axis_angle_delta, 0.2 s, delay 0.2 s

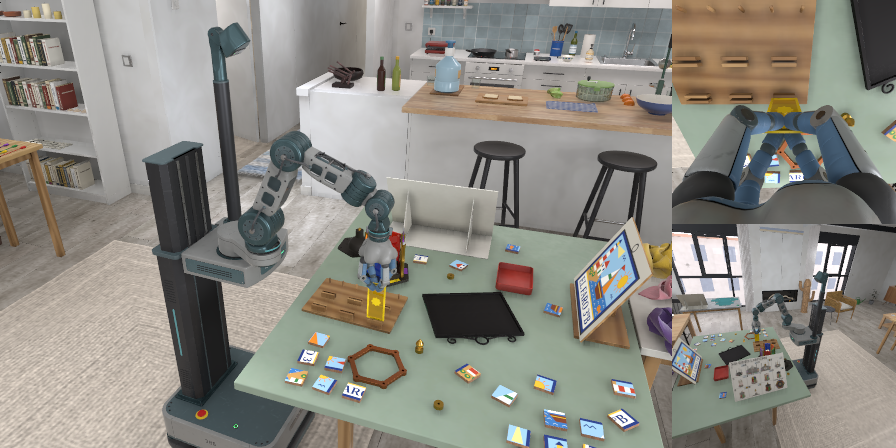R 576 -60 951, 0 0 -100, 70 -72 0, 6, tips 0 -12 156, 12 0 156, 0 13 157, -13 0 156. Base. Camera 950 -1283 1801, -34 82 -45, 92 38 0

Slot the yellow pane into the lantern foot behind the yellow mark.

position: -0.4 4.3 7.8; rotation: 0.00 0.02 1.00 9.1; gripper: 0.0; thumb: 0.0 1.0 -0.5; index: -1.5 0.0 -0.9; middle: 0.0 -1.6 -1.0; ring: 1.6 0.0 -1.0
base: 0.0 0.0 0.0
